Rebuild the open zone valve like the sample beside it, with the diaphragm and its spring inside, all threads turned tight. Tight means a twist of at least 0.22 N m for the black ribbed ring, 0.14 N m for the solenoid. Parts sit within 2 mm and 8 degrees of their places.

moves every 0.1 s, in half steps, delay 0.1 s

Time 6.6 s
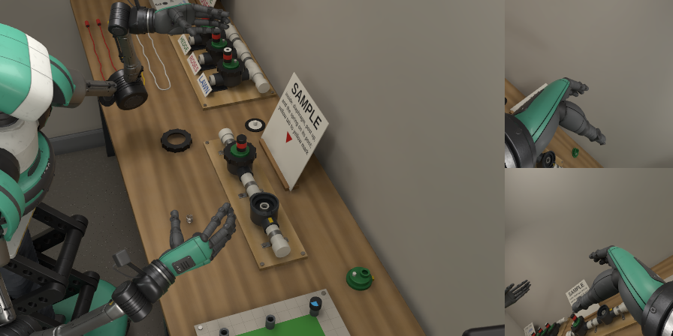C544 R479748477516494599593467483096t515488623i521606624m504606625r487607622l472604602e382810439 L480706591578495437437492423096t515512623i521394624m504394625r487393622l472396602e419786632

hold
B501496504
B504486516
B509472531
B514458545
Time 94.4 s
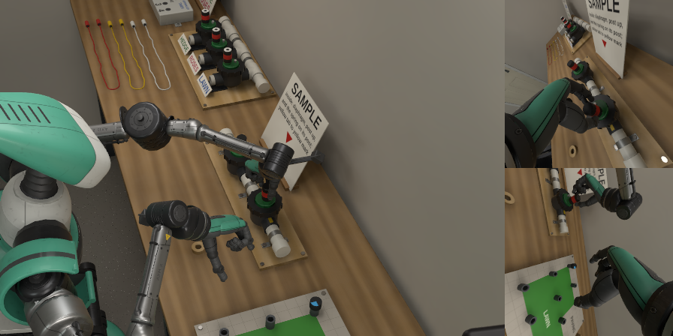C544 R498768464541587472556500583056t515498624i515595625m506543574r490540566l479539559e446763384 L518794541500600500525500403024t515473625i524435626m506434626r490459566l479461559e445751548

Lt500494498i500505498m500502498
L500500500500504500500t501482494i499511496m500507496r500500498l500500498
L498502500500528500500t503471490i498514495m500512495r500500497
L498500500500556500500t503469488i497515495m500513495l501500497e487476583
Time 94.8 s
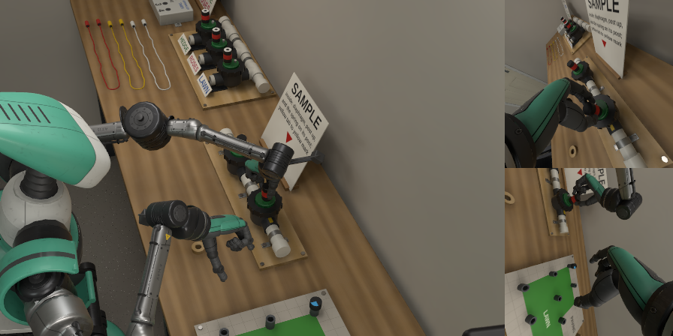C544 R498768464541587472556500583056t515498624i515595625m506543574r490540566l479539559e446763384 L518794541500600500521501402020t515472624i524437625m506436625r490459565l479461558e445749552

L498500500498582500500t503469487i497516494m500514494r500500497
L500500502498598500500t503470488r500500497l501499498
L498500500498604500500t503472489i497516495l501499498
L498500500498606500500i497514495m499512495r500500497l500500498
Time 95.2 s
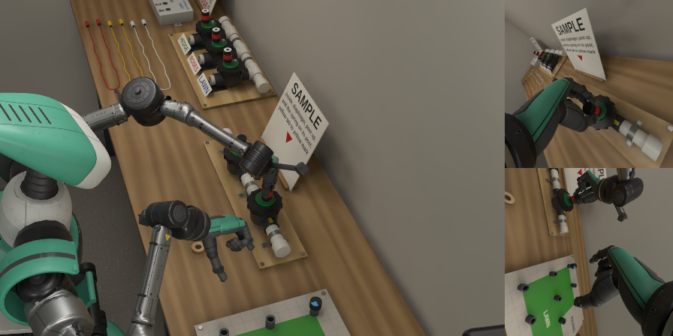C544 R498767464541587472556499583056t515498624i515595625m506543574r490540566l479539559e446763384 L518794541500600500461500408019t515471624i525437625m507436625r490459561l479460555e439744574

L500502500499606502500t503474490l500500498
L500502500500606500500t502476491i497513495m499511495r500499497l500500498e459514586
L500502500498606500500t502477492m500510496l500499498
L498502499498606500500i498513496r500499498
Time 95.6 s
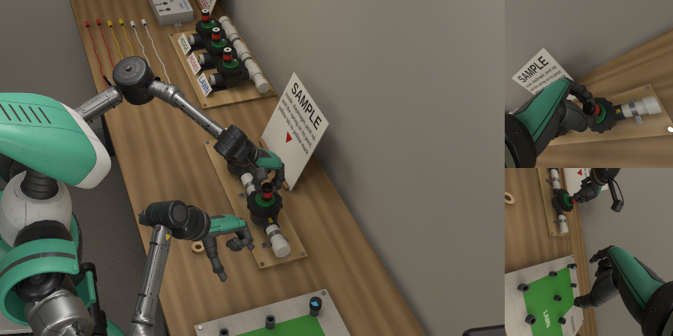C544 R498767464541587472556500583056t515498624i515595625m506543574r490540566l479539559e446763384 L518794541500600501408500462020t516471624i524437625m506436625r490459558l479460553e431747592

L500500500498606500500t502476492r499499498l500499499e473540552
L500500500498606500500t502476491l500499499
L500500500498604500500
L500500500496602501500
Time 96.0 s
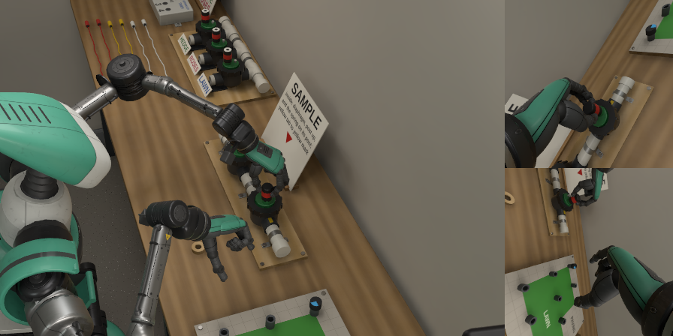C544 R498768464541587472556500583056t515498624i515595625m506543574r490540566l479539559e446763384 L518794541500600501407499537020t516471624i525437626m506436625r490458556l478459551e427756600

L500500498499604502500e529538475
L500500498500606500500
L500498498500606500500
L500498500498602500500
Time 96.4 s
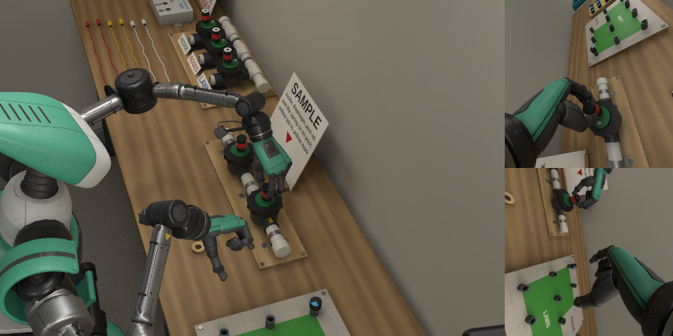C544 R498768464541587472556500583056t515498624i515595625m506543574r490540566l479539559e446763384 L518794542500600501458499591020t516471624i525437626m506436625r490458556l478458551e436763591

L502498500500584500500e552486399
L500498498500564500500
L500496500502550500500
L500496500502530500500
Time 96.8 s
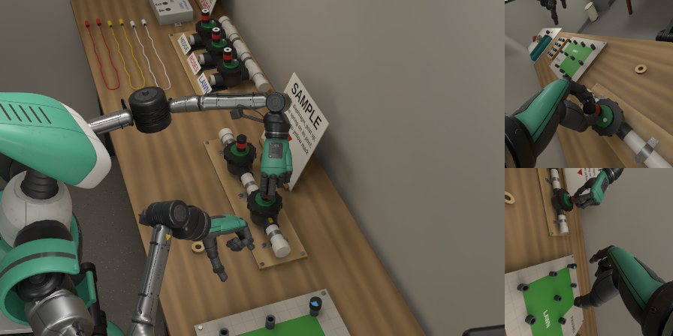C544 R498768464541587472556500583056t515498624i515595625m506543574r490540566l479539559e446763384 L518794541499600499513501599020t516471624i525437626m506436625r490458556l478458551e445761570

hold
hold
hold
hold
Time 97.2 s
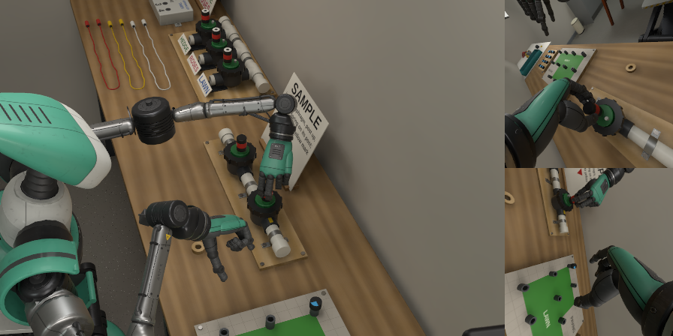C544 R498768464541587472556500583056t515498624i515595625m506543574r490540566l479539559e446763384 L518794541499600500522501598020t516471624i525437626m506436625r490458556l478458551e446760565

hold
hold
Lt501477492r500499500
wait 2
Lt500487496i498508498m500505498
Lt500499500i500501500m500501500
Lt500501500i500499500m500499500
L500496500500498500500t500501500i500499500m500499500
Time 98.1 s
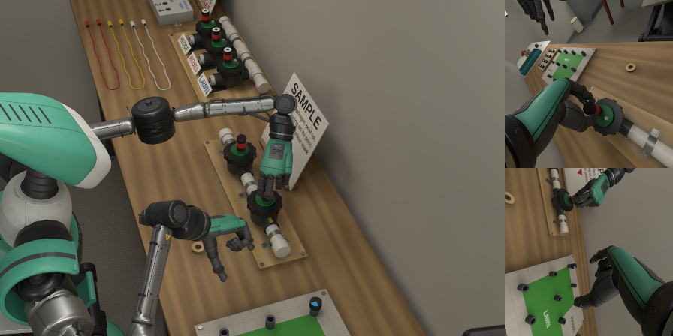C544 R498768464541587472556500583056t515498624i515595625m506543574r490540566l479539559e446763384 L518794541500600500522500598023t516473625i525435626m506435625r490457556l478458551e446760565

L500498500500484500500t500501500i500498500m500498500
L498500500502466500500t500502500i500498500m500497500
L496500501500456500500t499507500i500491499m500492500r500501502l500501501e471508591
L498500500500438500500i499492499m500494500r500502506l501502505
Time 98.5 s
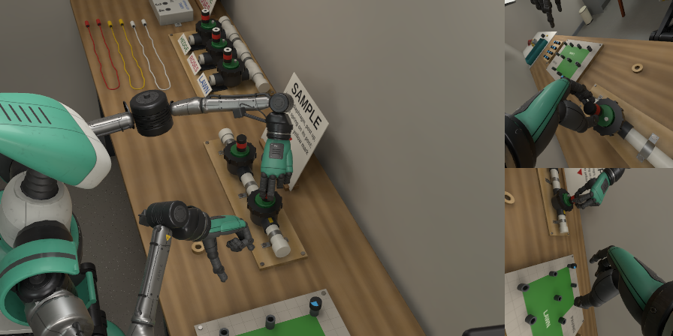C544 R498768464541587472556500583056t515498624i515595625m506543574r490540566l479539559e446763384 L518794541500600501501499600030t516476625i525431626m506431625r490457557l478459551e442761579

L498500499500418500500t499504500i499495500m500496500r500501504l500501504
L498502500500404498500i499499500r500503504l500501503e442490592
L498500500500398498500r500502503l500500502
L498498500500398498500r500501503
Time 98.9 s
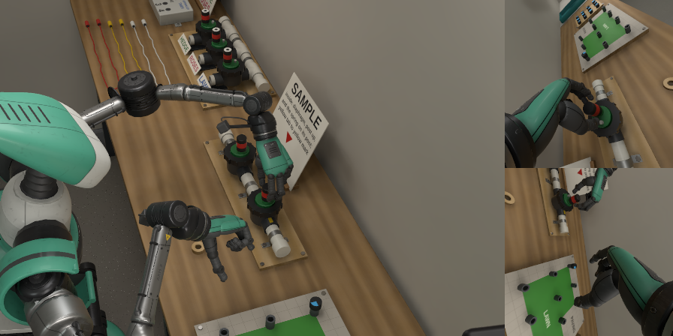C544 R498768464541587472556500583056t515498624i515595625m506543574r490540566l479539559e446763384 L518794542499600501440498580039t515480624i524426625m506427625r490461562l478460556e431759597

L498498499500400498500l501500502
L500500498500400498500r500500502e480444503
L500500500500396500500r500500502l500500502
L500498500500394500500r500499501
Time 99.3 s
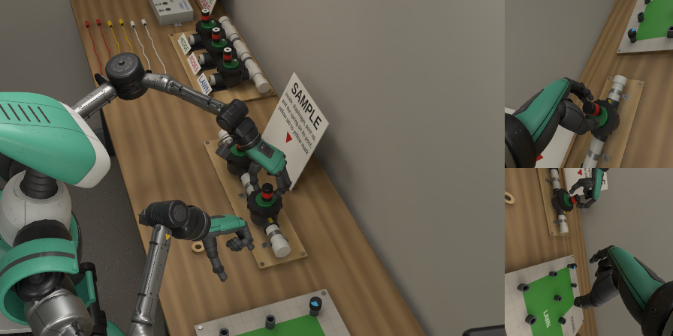C544 R498767464541587472556500583056t515498624i515595625m506543574r490540566l479539559e446762384 L517794541499600501402499519039t515480625i524426625m506427625r490461565l479460558e427749598

L500500500502394500500r500499501
L502500500502396500500e535462430
L502498500502394500500l501501501
L500496500502394500500
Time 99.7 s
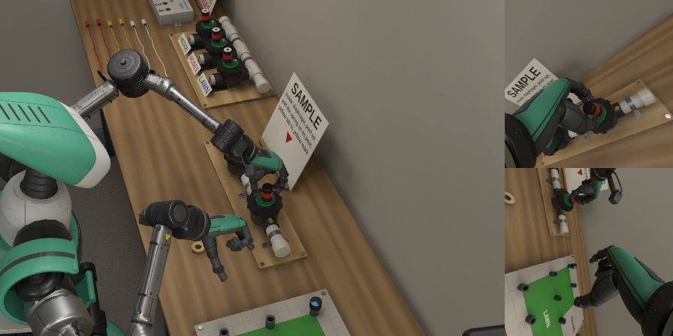C544 R498768464541587472556500583056t515498624i515595625m506543574r490540566l479539559e446763384 L518794541500600500416500446039t515480625i524426625m506427625r490460566l478461559e433741585

L500498500502394500500e545500405
L500500500502394501500
L500498498500396502500
L497498495500404502500
